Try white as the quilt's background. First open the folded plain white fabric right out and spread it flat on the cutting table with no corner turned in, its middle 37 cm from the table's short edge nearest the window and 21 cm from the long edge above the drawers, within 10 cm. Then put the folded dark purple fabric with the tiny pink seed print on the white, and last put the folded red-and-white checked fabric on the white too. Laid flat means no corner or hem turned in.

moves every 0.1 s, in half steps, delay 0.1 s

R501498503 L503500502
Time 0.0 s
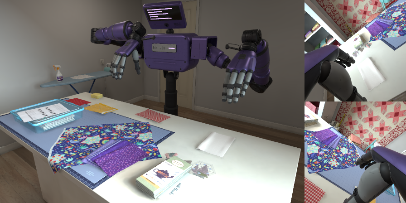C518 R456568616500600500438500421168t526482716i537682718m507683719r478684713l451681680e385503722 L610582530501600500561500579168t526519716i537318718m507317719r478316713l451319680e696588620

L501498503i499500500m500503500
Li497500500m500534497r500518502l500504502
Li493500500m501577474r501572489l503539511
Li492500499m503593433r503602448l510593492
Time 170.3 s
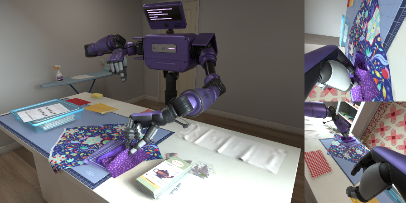C518 R440583655514598489482492402025t526546718i537618720m503576629r482571616l462568605e349538780 L470637476450573453576511436000t525424717i529398720m512421609r482425598l461427589e601587582

L503510502499498497500
hold
hold
L503508502500500500500
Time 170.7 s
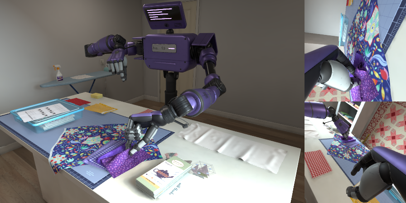C518 R440583655514598489482492402025t526546718i537618720m503576629r482571616l462568605e349538780 L470637477451573452577510437000t525424717i529398720m512421609r482425598l461427589e601587582

hold
hold
L502498504500500500500
hold
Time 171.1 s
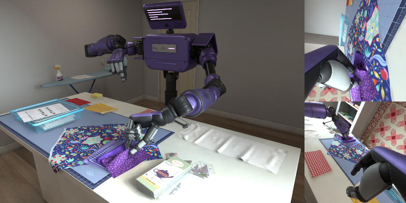C518 R440583655514598489482492402025t526546718i537618720m503576629r482571616l462568605e349538780 L470637477451573452577510437000t525424717i529398720m512421609r482425598l461427589e601587582

hold
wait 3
L502498504
hold
hold
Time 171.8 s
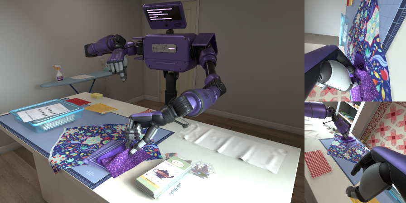C518 R440583655514598489482492402025t526546718i537618720m503576629r482571616l462568605e349538780 L470637477451573452577510436000t525424717i529398720m512421609r482425598l461427589e602587582

L503498502
L503500502t504475490i503528489m500500501r500499500l500500501
L503504499t503494496i501512495m500502505r500501503l502502503
L500508500t502524500i499486499m499502507r500503511l502503509
L499506502498498499500t502543502i500481500m499500512r500503509l501503509
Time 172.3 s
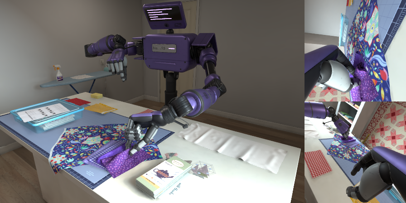C518 R440583655514598489482492402025t526546718i537618720m503576629r482571616l462568605e349538780 L470638477450573452576510436000t524426716i528399719m512423613r482426600l462428591e601588582

L498504503t502543502i498473501m499501509r500502512
L499502504499498497500t504535501i498474501m500500505r500501509l500500503
L498502506t505522500i498479500m500500504r500502505l501500503
L497502505t505513499i498487499m500500507r500500502l501500503
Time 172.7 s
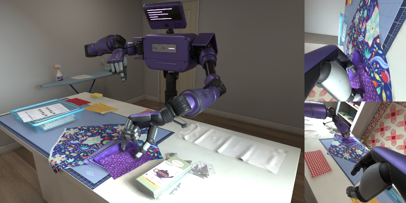C518 R440583655514598489482492402025t526546718i537618720m503576629r482571616l462568605e349538780 L469638477452573451577509437049t524470717i527368719m511423623r483429615l462431599e601588582

L498502506500498500500t505506500i499500500l501500503
L498502506t505501500i500508501l501500503
L498502506t505497501i501509501l501501502
Rr501500500 L497500505t506494501i501506500
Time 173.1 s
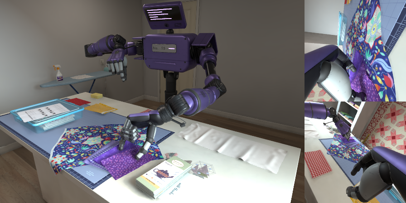C518 R440583655514598489482492402025t526546718i537618720m503576629r482571616l462568605e349538780 L468638478453573450578507438058t524479716i525365720m511424629r483430616l463431603e602588582

L497502505500498500500t506491501i501504500
L496502507t506490501i500504500
L496502507t506489501i500503500
Rr499500500 L496504507t506490500
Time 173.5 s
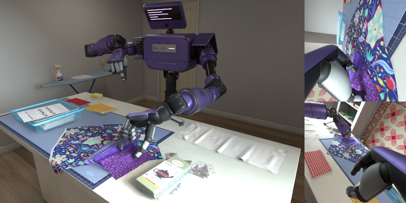C518 R440583655514598489482492402025t526546718i537618720m503576629r483571616l463568604e349538780 L467638479454573449578506438050t526473718i526370720m511424629r483430616l463432604e602588583

L496504507t505490500
L495504508502500501500t506488499
L492504509t506487499
L491502511t506485499
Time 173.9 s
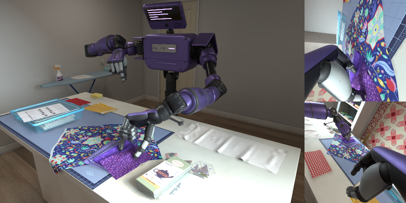C518 R440583655514598489482492402025t526546718i537618720m503576629r482571616l462568605e349538780 L466638479455573448579505439050t526474718i526371720m511424629r483430616l463432604e602588583

L488502511503500502500t506484499
L492504509503498499500t505490499
L493504507t505493499
L496504507i500500499
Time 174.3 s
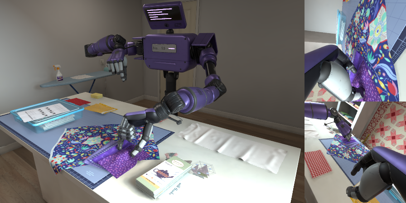C518 R440583655514598489482492402025t526546718i537618720m503576629r482571616l462568605e349538780 L464637480456573448579504439038t526461717i526371720m511424629r483430616l463432604e602588583

L495504508502500501500t505497499
L495504508t505497500i500499500
Lt505497500
L497502505t505497500i500498501
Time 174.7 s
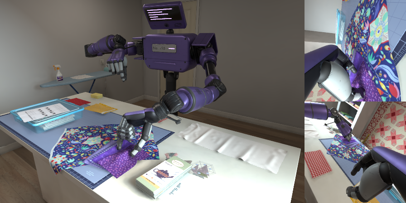C518 R440583655514598489482492402025t526546718i537618720m503576629r482571616l462568605e349538780 L464637481457573447580504440041t527464717i527371719m511424630r483430616l463432604e602588583

Lt505497500
Lt504498500
L499504504
Lt503498500i499500500
Lt503498500
Lt503499500
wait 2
L505500503505504508500
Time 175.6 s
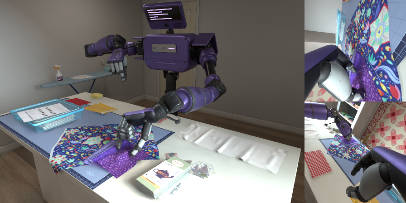C518 R440583655514598489482492402025t526546718i537618720m503576629r482571616l462568605e349538780 L463637481457573448580504440044t526467718i526370720m511424630r483430616l463432604e601588583

L507498504507508514500t504499501
L511498502510510514500
L508498503510510511500i500501500
Lt504499500
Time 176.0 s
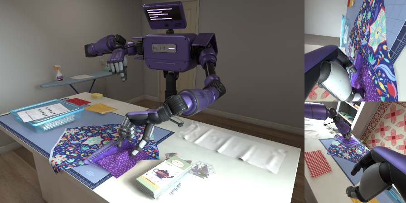C518 R440583655514598489482492402025t526546718i537618720m503576629r482571616l462568605e349538780 L464636482448572453575512435045t526467719i526369720m511424630r483430616l463432604e601589583

hold
hold
hold
L501506498501496498500t503490500i500505500
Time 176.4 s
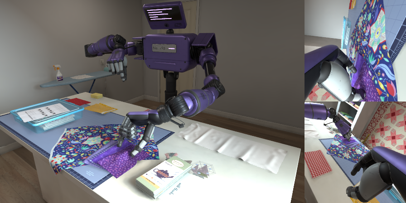C518 R440583655514598489482492402025t526546718i537618720m503576629r482571616l462568605e349538780 L464636482447572455574514434046t525469719i526370720m511424630r483430616l463432604e600589583

L503508495499494497500t501489499i500506500
L505506496t501490499i500506500
L507504497t502492500i500506500
L509500497t503494500i500506500
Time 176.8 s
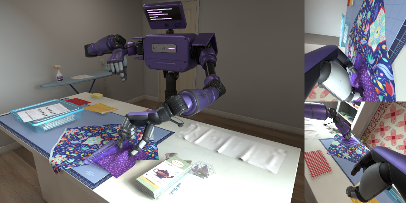C518 R440583655514598489482492402025t526546718i537618720m503576629r482571616l462568605e349538780 L464637481450572452576511437035t523460718i526375720m511424629r483430616l463432604e601589583

L509500497t503493500i500506500
L507500497t503492500i500506500
L507500497502502501500i500506500
Rr501500500 L507500497t503494500i500506500
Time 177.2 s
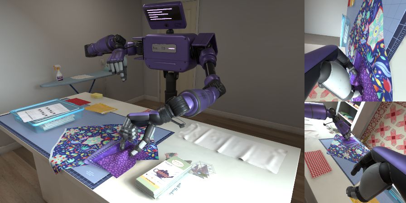C518 R440583655514598489482492402025t526546718i537618720m503576629r482571616l462568605e349538780 L466637480449572453576512436024t523453718i527382720m511424629r483430616l463432604e601589583

L506500499502502504500t503494500i500507500
L506500499t503494500i500507500
L508500498t502494500i500507500
Rr499500500 L508500498502500501500t502494499i500507499
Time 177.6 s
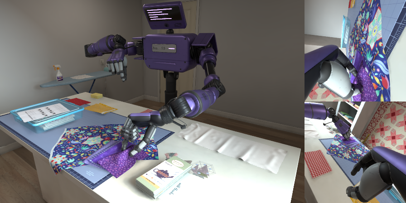C518 R440583655514598489482492402025t526546718i537618720m503576629r483571616l463568604e349538780 L467637479447572454575513435014t524447718i527390720m511424629r483430616l463432604e600588583

L507500497t502494499i500508499
L507500497502500501500t502494500i500507500
L508500498502500501500t502496500
L508500498502502501500t502496500i501506500
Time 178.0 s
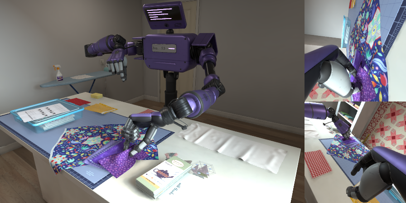C518 R440583655514598489482492402025t526546718i537618720m503576629r482570616l462568605e349538780 L468637478447572455575514435004t524441718i527398720m511424630r483430616l463432604e600588583

L508500498t502495500i501508499
L509500497502500501500t502495500i501508499
L511500498502500501500t502495500i501507499
L511500498t502494500i501507500
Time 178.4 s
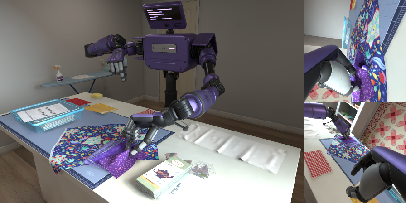C518 R440583655514598489482492402025t526546718i537618720m503576629r482570616l462568605e349538780 L469637478445571456574516434000t525437718i528403720m511424630r483430616l463432604e599587582

L508500498502502501500t501494500i500502499
L509500497t501493500
L509500497502502501500t502496499i501505499
Lt503488495i503517495m500500498r500500497l500500498
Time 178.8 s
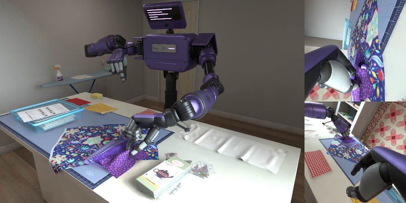C518 R440583655514598489482492402025t526546718i537618720m503576629r482570616l462568605e349538780 L470637477444571458572517433000t525433719i528401721m511423630r483430616l463432604e598586582

Lt504477491i505530490m500501494r500500495l501499496
L502500504500498500500t504467488i506536486r500500495l501499496
Lt504468488m500500494r500500495l501499496
Lm500500494r500499495l501499496
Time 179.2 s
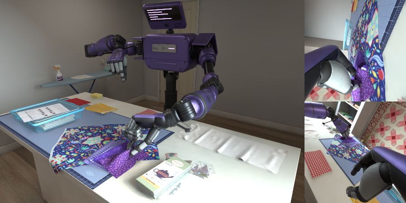C518 R440583655514598489482492402025t526546718i537618720m503576629r482570616l462568605e349538780 L470637477443571458572518433000t526433718i531405721m511424624r483430611l463431600e597585582

Lm500500495r500499495l501499496
Lm500500495r500499495l501499496
Lm500500495r500499495l500499496
Lm500500495r499499495l500499496
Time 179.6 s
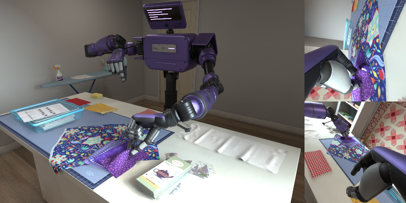C518 R440583655514598489482492402025t526546718i537618720m503576629r482570616l462568605e349538780 L470637477443571458572518433000t526432718i533405721m511424617r483429605l463429594e597585582

L505500503m500499495r499499495l500499496
L502494504r499498497l500499497
L501486506m500498497r500498498l500499498
L499478504m500498498r500497498
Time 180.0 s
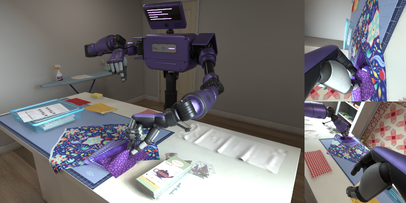C518 R440583655514598489482492402025t526546718i537618720m503576629r482570616l462568605e349538780 L470636477443571458572518433000t526432718i533406721m511423611r482427599l462427590e597585582

L498474506
L498474506r499498499
L501482506
hold
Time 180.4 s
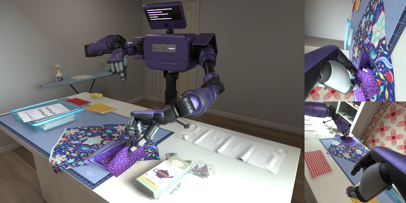C518 R440583655514598489482492402025t526546718i537618720m503576629r482570616l462568605e349538780 L469632478444571458572518433000t526432718i533406721m511421609r482425598l461427589e598584581

hold
L503496502
hold
L503502502498498499500
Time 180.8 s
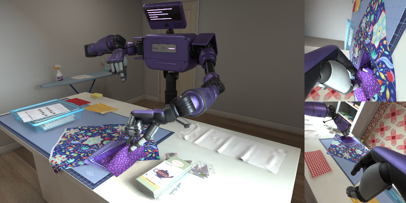C518 R440583655514598489482492402025t526546718i537618720m503576629r482570616l462568605e349538780 L469631478443571458572518433000t526433718i533406721m511421609r482425598l461427589e598584581

L504512501496494495500
L506520499494490491500
L506520499493492493500
L504514501495494497500
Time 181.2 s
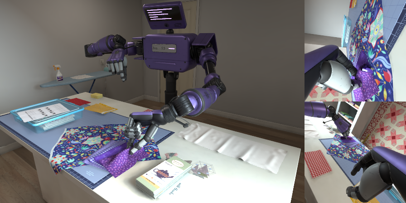C518 R440583655514598489482492402025t526546718i537618720m503576629r482570616l462568605e349538780 L470635477449573454576512436000t526433718i533406721m511421609r482425598l461427589e600586581

L503512502
L503512502
Rr501500500
hold
